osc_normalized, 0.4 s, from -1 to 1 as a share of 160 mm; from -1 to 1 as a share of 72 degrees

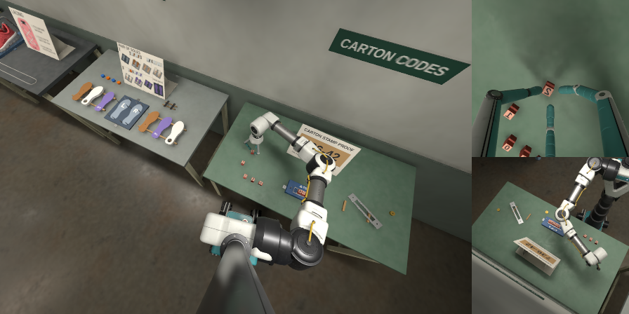R 548 12 52, -1 -1 -100, 3 -100 1, 36, tips 0 -24 199, 21 12 199, -21 12 199. Base. Camera 42 10 1121, 36 9 -93, 24 -97 0

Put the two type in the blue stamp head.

[-0.002, 0.000, -0.001, 0.000, 0.000, 0.000, 0.59, 0.000, 0.000, 0.000, 0.000, 0.000, 0.000, 0.000, 0.000, 0.000, 0.000, 0.000, 0.000]
